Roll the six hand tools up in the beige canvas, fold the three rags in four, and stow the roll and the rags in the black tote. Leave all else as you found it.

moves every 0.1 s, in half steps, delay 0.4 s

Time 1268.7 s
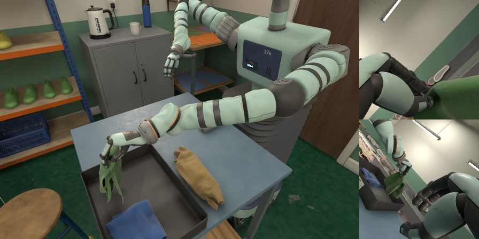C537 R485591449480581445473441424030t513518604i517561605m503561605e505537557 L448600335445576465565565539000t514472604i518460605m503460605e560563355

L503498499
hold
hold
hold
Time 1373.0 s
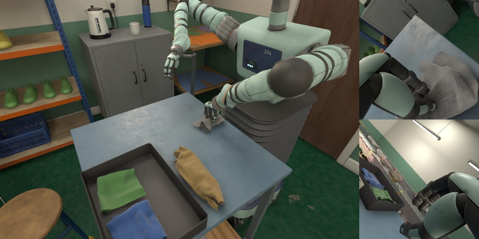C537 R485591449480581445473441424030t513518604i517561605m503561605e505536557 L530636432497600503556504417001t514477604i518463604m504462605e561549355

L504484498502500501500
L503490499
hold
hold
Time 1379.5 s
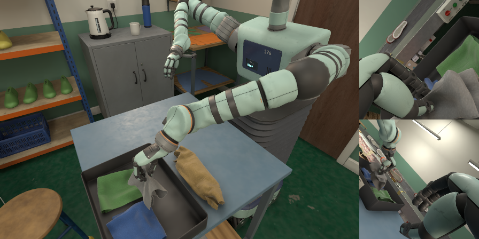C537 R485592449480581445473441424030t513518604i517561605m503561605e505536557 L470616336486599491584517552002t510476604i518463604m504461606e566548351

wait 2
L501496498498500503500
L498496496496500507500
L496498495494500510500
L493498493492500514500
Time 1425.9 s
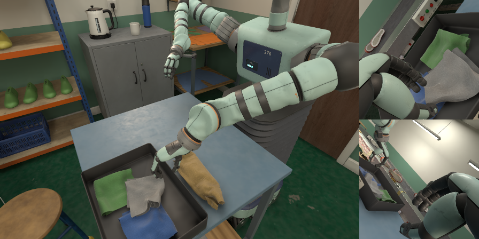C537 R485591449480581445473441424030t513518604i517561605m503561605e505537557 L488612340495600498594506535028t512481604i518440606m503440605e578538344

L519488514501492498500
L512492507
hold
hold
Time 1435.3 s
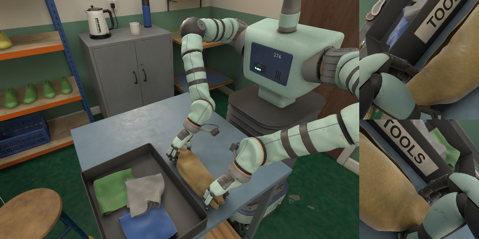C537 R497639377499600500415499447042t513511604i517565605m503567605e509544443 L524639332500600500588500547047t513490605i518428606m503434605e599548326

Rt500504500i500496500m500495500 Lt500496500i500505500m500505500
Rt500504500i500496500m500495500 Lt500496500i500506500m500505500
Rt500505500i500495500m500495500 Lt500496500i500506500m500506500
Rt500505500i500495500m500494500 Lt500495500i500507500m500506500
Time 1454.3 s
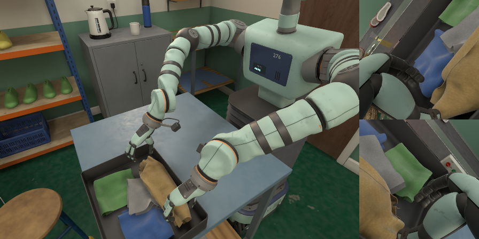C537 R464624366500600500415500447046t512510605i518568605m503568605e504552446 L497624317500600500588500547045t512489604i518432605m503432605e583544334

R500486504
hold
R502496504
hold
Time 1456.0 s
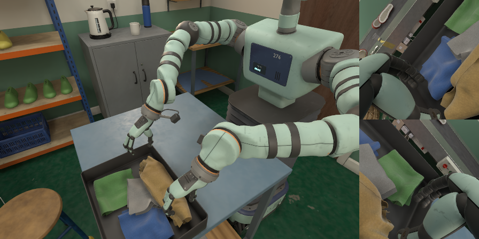C537 R464617366500600500415500447046t512510605i518568605m503568605e504547447 L497617317500600500588500547045t512489604i518432605m503432605e592561327

R502496504e497518501 L501494503e488550519
Re488536509 Le491524511
Re480548513 L501496503
Re482556514
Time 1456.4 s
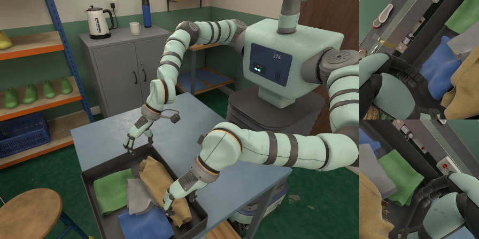C537 R464617366500600500415500447046t512510605i518568605m503568605e504547447 L497617316500600500588500547045t512489604i518432605m503432605e592576328

Re485560512
R502498504e491562506
Re498562503 L502496504
Re504560500
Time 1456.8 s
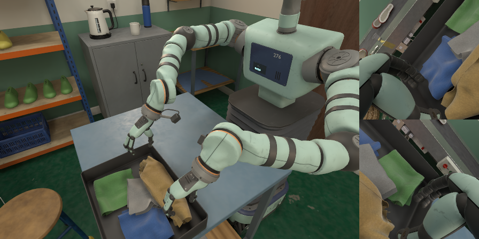C537 R464617366500600500415500447046t512510605i518568605m503568605e501552449 L497617316500600500588500547045t512489604i518432605m503432605e592582331

Re510560495
Re514560492
Ri500501500m500501500e521556489 Li500499500m500499500
R502492504t500494500i500507500m500507500e515536491 L502490504t500506500i500494500m500494500
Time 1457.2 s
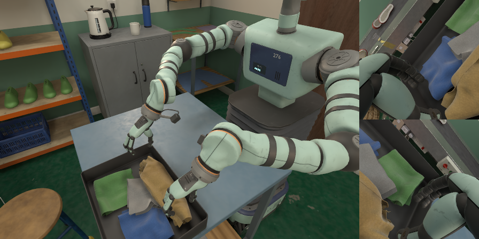C537 R464617366500600500415500447046t512510605i518568605m503568605e498565453 L497617316500600500588500547045t512489604i518432605m503432605e592582330

R504482509t500488500i500512500m500512500e504512498 L506482506t500512500i500488500m500488500
R509472512t500484499i500516500m500516500 L511472509t500516500i500484500m500484500
R511462516t501485498i500513499m500515500 L513460510t500516499i500488500m500484500
R514456523i500508499 L518456513i500491499m500490500
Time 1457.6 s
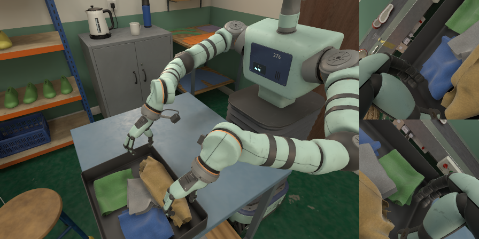C537 R464617366500600500415500447047t512510605i518569605m503569605e501578452 L497617316500600500588500547046t512490604i518431605m503431605e592582331

R514454530 L522456518
R517460537499498502500t500498500 L527460521499502502500
R519470545 L529468525498502503500
R520478550499498502500 L530478531498502503500
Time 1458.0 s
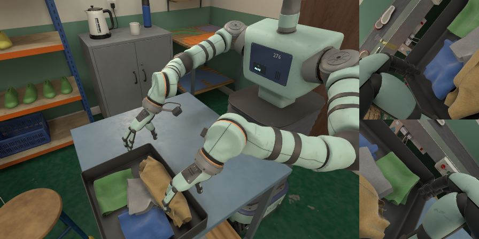C537 R466611369500600500415499447081t513493604i518587605m503587606e500579454 L499610318500600500588500547080t512508604i518414605m503413605e593580329

R520484555498496503500 L534484533498502503500
R521488558498496503500 L535486534498502503500
R522488559498496503500 L534488533500502504500
R523488557498496503500 L534486533500502504500
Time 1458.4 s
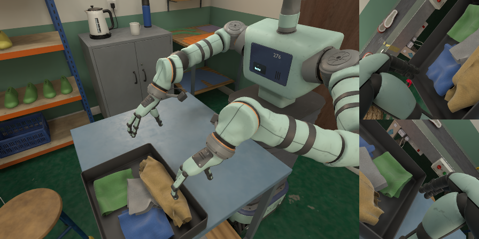C537 R469603377498600499416498446081t513489603i518589604m503590605e496580461 L505603322498600499589503546080t512511603i518413605m503411605e598577327

R522488556498496503500e484502552 L535486534498504503500
R522488556499496502500e486500553 L535488534498504503500
R522488559499496502500 L534488533
R522488559498496503500 L534486533498502503500
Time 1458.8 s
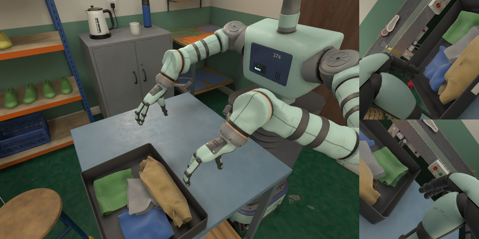C537 R474601389495600496418493443081t513490603i518589604m503590605e491583473 L512601329494600497589507545080t512511603i518413605m503411605e606576324

R522488556496496502500 L534486533498502503500
R522486556498496503500 L535488534500502504500
R522488556499496502500 L534488533500502504500
R522488556499496502500 L534488533498504503500
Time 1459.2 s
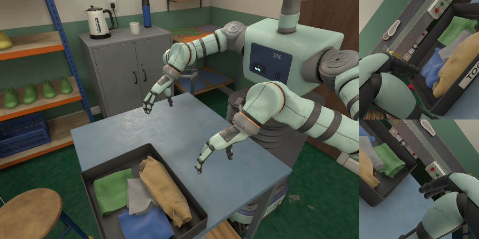C537 R479599403491599493420489441081t513490603i518589604m503590605e488584488 L521598337491599495590510542080t512511603i518413605m503411605e614574322

R522488556498496503500 L534488533498504503500
R522488556498496503500 L535486534498502503500
R523488557499496502500 L535486534498502503500
R522488556498496503500 L535488531500502504500
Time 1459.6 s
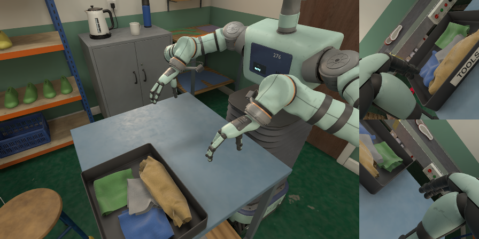C537 R483596413489599491422486439081t513490603i518589604m503590605e487584497 L527596343487599495590514541080t512511603i518413605m503411605e618573322

R522488556498496503500 L535488531500502504500
R520490550499496502500e512496552 L531488529498502503500
R517490544499496502500e515500544 L526490526499502502500
R513492532499496502500e514524523 L517492525499504502500e489542503
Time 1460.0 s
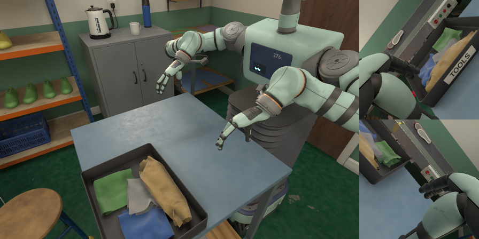C537 R487594425486598489425482437081t513490603i518589604m503590605e488582510 L534594350484598493590518539080t512511603i518413605m503411605e623570321

R510494522e515558498 L513492517e470610514
R503496514500500500500e513554487 L511496502500500500500e475602517
Le489546510
hold
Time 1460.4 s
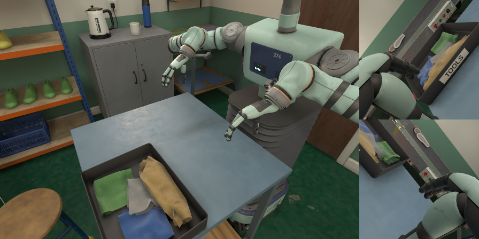C537 R491592436484598486427479435081t513490603i518589604m503590605e491580522 L541592356481598492591521537080t512511603i518413605m503411605e627567321

hold
hold
hold
hold
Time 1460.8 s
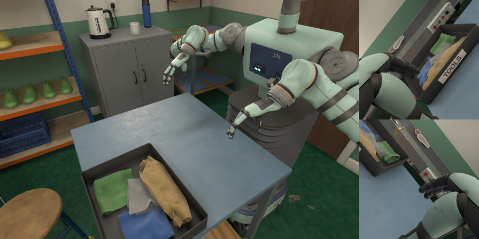C537 R492592438485598486428479434081t513490603i518589604m503590605e493589521 L542592357481598492591521536080t512511603i518413605m503411605e623583324

R502498497 L500498500
L500498500
hold
L502498501
hold
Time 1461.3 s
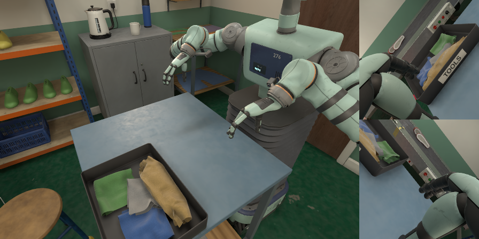C537 R492592438484598486427479434081t513490603i518589604m503590605e493589521 L542592357481598492591521536080t512511603i518413605m503411605e623583324

R502498501
hold
hold
hold
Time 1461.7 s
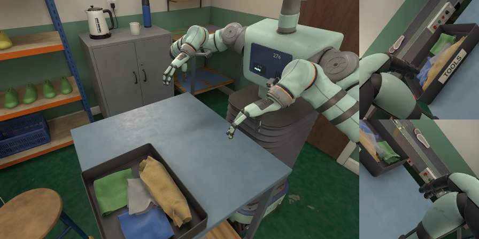C537 R492592437484598486427479434081t513490603i518589604m503590605e493589521 L542592357481598492591521536080t512511603i518413605m503411605e623584324

hold
hold
hold
hold
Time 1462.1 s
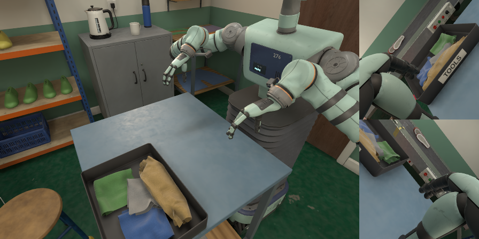C537 R492592437485598486427479434081t513490603i518589604m503590605e493589521 L542592357481598492591521536080t512511603i518413605m503411605e623584324

hold
hold
hold
hold
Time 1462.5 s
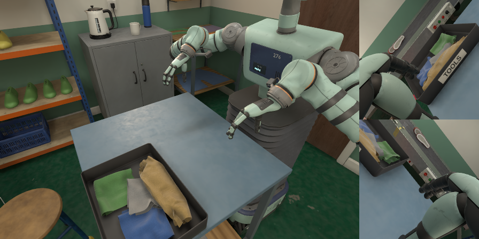C537 R492592437485598486427479434081t513490603i518589604m503590605e493589521 L542592357481598492591521536080t512511603i518413605m503411605e623584324

done
